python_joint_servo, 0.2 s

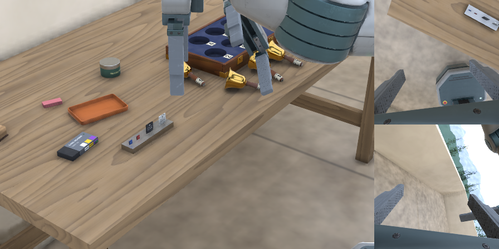R joints 83 35 -93 117 -43 13 -119, 501 125 262, -7 98 -19, 46 20 86, 128. L joints 107 34 -93 91 104 -96 57, 640 190 279, 0 0 -100, 0 -100 0, 128. Torso joints 675. Camera 564 1239 808, 5 -85 -52, -100 -5 -1
right.servo_j([1.443, 0.607, -1.624, 2.041, -0.758, 0.233, -2.069])
right.gripper.move(0.128)
left.servo_j([1.860, 0.598, -1.615, 1.590, 1.811, -1.683, 1.000])
left.gripper.move(0.128)
torso.move(0.675)

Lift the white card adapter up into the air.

right.servo_j([1.360, 0.548, -1.614, 2.089, -0.660, -0.041, -2.007])
